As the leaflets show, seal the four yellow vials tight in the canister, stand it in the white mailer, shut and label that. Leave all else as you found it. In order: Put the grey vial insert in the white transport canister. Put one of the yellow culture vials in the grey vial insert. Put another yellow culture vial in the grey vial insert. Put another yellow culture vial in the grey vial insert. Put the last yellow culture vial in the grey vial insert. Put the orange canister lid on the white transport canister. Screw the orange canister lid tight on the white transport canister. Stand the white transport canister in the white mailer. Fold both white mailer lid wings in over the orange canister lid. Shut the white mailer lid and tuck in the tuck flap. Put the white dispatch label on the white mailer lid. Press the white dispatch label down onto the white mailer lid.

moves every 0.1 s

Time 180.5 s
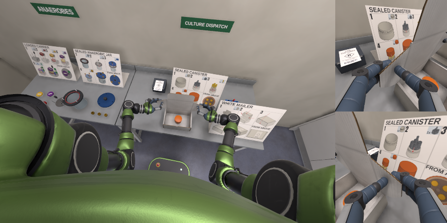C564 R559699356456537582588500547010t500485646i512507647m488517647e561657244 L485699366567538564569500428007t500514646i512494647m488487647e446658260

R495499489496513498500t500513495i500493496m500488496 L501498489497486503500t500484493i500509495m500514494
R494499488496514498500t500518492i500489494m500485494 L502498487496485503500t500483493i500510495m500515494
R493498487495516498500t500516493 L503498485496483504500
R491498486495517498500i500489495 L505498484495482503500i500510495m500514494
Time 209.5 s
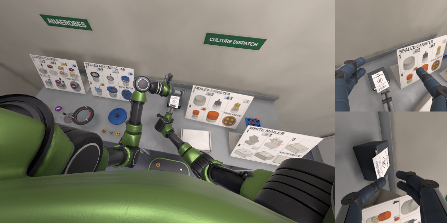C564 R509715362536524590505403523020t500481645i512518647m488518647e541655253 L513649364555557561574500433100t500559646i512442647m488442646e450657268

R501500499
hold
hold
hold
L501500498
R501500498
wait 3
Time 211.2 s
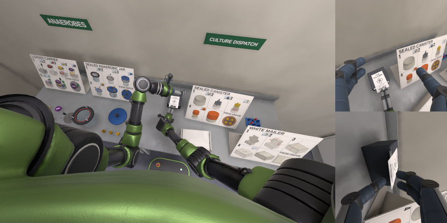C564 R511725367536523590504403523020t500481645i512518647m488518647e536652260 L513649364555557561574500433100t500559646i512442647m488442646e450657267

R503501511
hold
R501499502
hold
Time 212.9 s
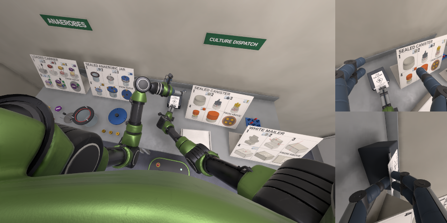C564 R511726370535524590505403524000t500491646i512508647m488507647e535651263 L513649364555557561574500433100t500559646i512442647m488442646e450657267

Rt500508496i500489496m500493496
Rt500508496i500491497
R500498499
R500493498
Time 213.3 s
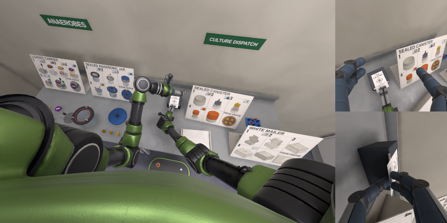C564 R511725370535523591505403523000t500491645i512506647m488505646e535651263 L513649364555557561574500433100t500559646i512442647m488442646e450657267

R500486498m500495498
R500479498
R500474498
R500469498
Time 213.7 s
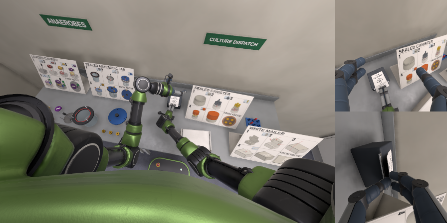C564 R511721370535524590505403524000t500492645i512504647m488505646e537652260 L513649364555557561574500433100t500559646i512442647m488442646e450657267

R500465499
R501462499
R501462499500500500500
R501464499
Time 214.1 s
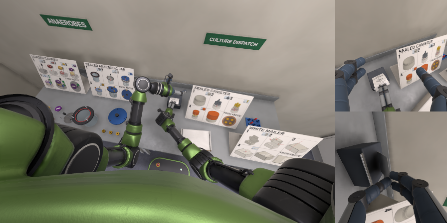C564 R511709370535524590505403524000t500492645i512504647m488505646e540654256 L513649364555557561574500433100t500559646i512442647m488442646e450657267

R500469499
R500478499
hold
hold
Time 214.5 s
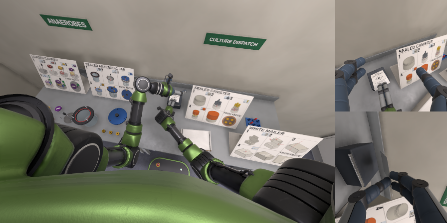C564 R511702370535524590505403524000t500492645i512504647m488505646e541655255 L513649364555557561574500433100t500559646i512442647m488442646e450657267

hold
hold
hold
hold
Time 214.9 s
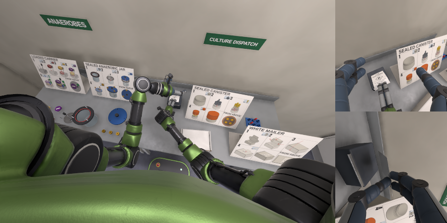C564 R511702370535524590505403524000t500492645i512504647m488505646e541655254 L513649364555557561574500433100t500559646i512442647m488442646e450657267

R506499489
R513499477
R521499460500499500500
R528498447501499500500 L501501497
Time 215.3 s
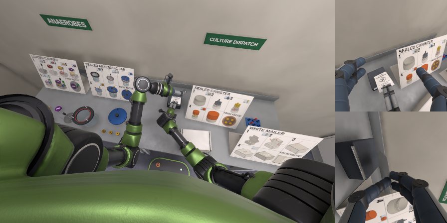C564 R514702365535524590505403524000t500492645i512504647m488505646e545656249 L513649364555557561574500433100t500559646i512442647m488442646e451657267

R532497438501498500500 L505509491501501501500
R535496434 L509520484502502502500
R537496433502498500500 L515534473504505504500
R538496434 L519546465505509506500
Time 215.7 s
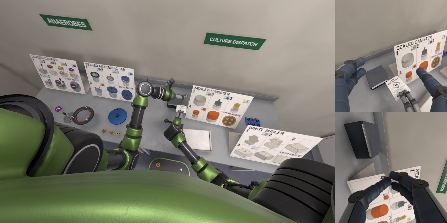C564 R525701344533523591504403523000t500492645i512504647m488505646e558658232 L516656359556557560572503431100t500559646i512442647m488442646e449658263

R538497434 L521554459507511507500
R538498435501499499500 L522558456508513508500
R538499435501498499500 L523560456508514508500
R538499435502497499500 L523560455508514508500
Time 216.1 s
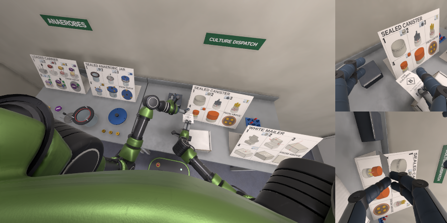C564 R535701326532523592504403523000t500492645i512504647m488505646e573654215 L522671348558557558563513424100t500559646i512442647m488442646e446658252

R540497436502497500500 L523560455508514508500
R541495438502497500500 L522559455508514508500
R540497441501497500500 L521556457508513508500
R535500446501497500500 L520551461507511507500
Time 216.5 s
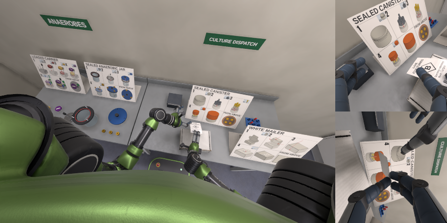C564 R548700305528521594503402521000t500492645i512504647m488505646e590645202 L530691334562557554549526417100t500559646i512442647m488442646e441657246

R526506457i500494497m500494497 L515542469505508505500
R517510469501498499500 L511531477
R509509482 L506519486
hold
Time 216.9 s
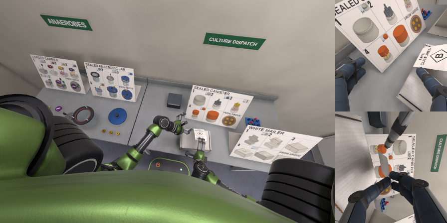C564 R553702296526520594502402521000t500492645i512505647m488505646e603638202 L533700327563557553543531415100t500559646i512442647m488442646e438657244

R500502497500500500500 L500503497500501500500
hold
hold
hold
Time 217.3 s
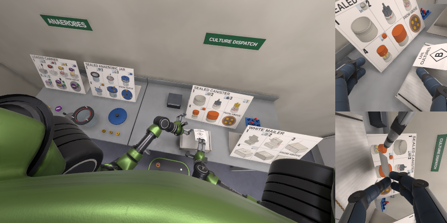C564 R554703295526520594502402521000t500492645i512505647m488505646e604637203 L533701326563557552543531415100t500559646i512442647m488442646e438657244

hold
hold
R498500500
L499499501
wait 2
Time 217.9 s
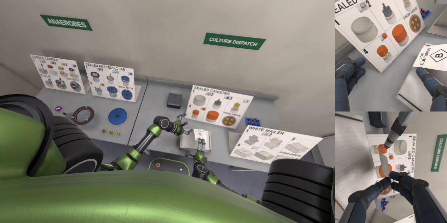C564 R553703295526520594502402521000t500492645i512505647m488505646e604638203 L533701326563557552543531415100t500559646i512442647m488442646e438657244

L499500500
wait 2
R500507498 L507503498
R500514497 L514506497
R500520495 L521509496
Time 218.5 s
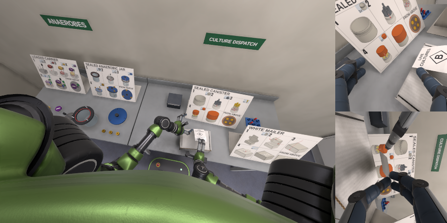C564 R554704295526520594502402521000t500492645i512505647m488505646e604638204 L535702326563557552543531415100t500559646i512442647m488442646e438657245

R501521495499499500500 L524510496
R500519494497499500500 L525511496
R500517494494500501500 L525511495
R499515494490500501500 L523513495
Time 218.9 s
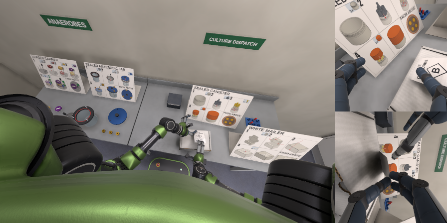C564 R554710293526523594502403523000t500492645i512505647m488505646e604639206 L542705325563557552543531415100t500559646i512442647m488442646e440657249

R499513495487500501500 L520514496
R499512495484500501500 L515516496
R498511496483500501500 L509518497
R498509497485500502500 L504519498
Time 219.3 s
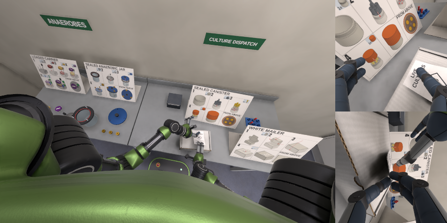C564 R554715292526537589503407537000t500492645i512505647m488505646e598639199 L548710324563557552543531415100t500559646i512442647m488442646e443658252

R498506498488500502500 L501520499
L500517500
L499515500
R499500499 L499512500
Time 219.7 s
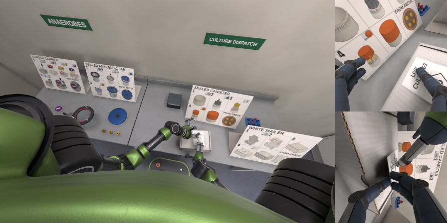C564 R554717291525546585505412546000t500492645i512505647m488505646e593640194 L549715324563557552543530415099t500559646i512442647m488442646e444658253

L499513499
L499512500
hold
Lt500503499
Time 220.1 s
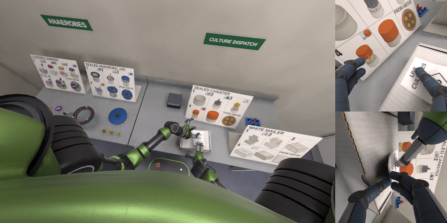C564 R554717292525546585505412547000t500492645i512505647m488505646e593640194 L549716324565557551543528414097t500557646i512442647m488442646e445658254

Lt500504499
hold
Lt500504500
Rt500505498i500494497m500496498 Lt500504500
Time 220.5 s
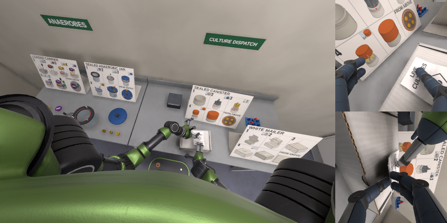C564 R554717292525546585505412547000t500492645i512505647m488505646e593640194 L549716324565557550543527414098t500557645i512442647m488442646e445658254

R500499500t500502499i500498499m500499499 Lt500505500
R500498500t500499500i500501500m500501500
R500497500t500498500i500502500m500502500
Rt500496500i500503500m500503500 Lt500506500
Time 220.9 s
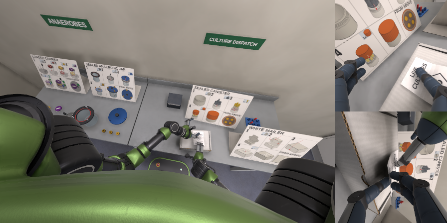C564 R554717292525546585505412547000t500490645i512506647m488506646e593640194 L549716324565557550543527414098t500558645i512442647m488442646e445658254

R501497499t500496500i500505500m500505500
Rt500487500i500514500m500513501
R501498498t500484500i500515500m500514501 L499510499t500506500
R500498497t500484499
